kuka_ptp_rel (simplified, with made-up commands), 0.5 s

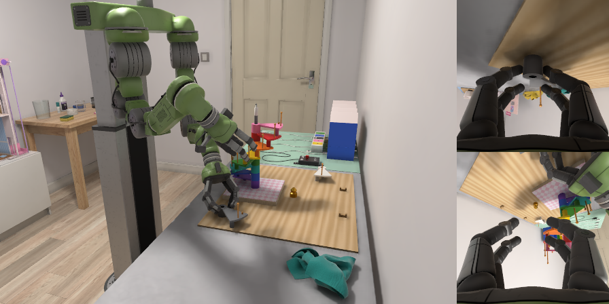R joints 36 -22 88 54 106 -144 -102, 497 -284 1013, 41 58 -71, -82 57 0, 44, tips 18 -30 147, 18 30 146, -18 29 146, -18 -30 147. L joints -55 0 33 68 16 -68 -67, 437 -290 820, 43 -54 -72, 78 62 0, 29, tips 19 22 146, 18 -23 147, -18 -22 146, -18 23 146. Torso joints 679. Base. Camera 762 -1156 1310, -32 89 -31, 94 33 -1

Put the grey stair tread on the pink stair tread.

R: GRIP(44.0)
L: GRIP(28.1)
L: SET_thumb({thumb_x 0.0, thumb_y 2.0, thumb_z 0.2})
L: SET_index({index_x 0.0, index_y -1.7, index_z -0.8})
L: SET_middle({middle_x 0.0, middle_y 7.0, middle_z 0.0})
L: SET_ring({ring_x 0.0, ring_y -5.5, ring_z 0.0})
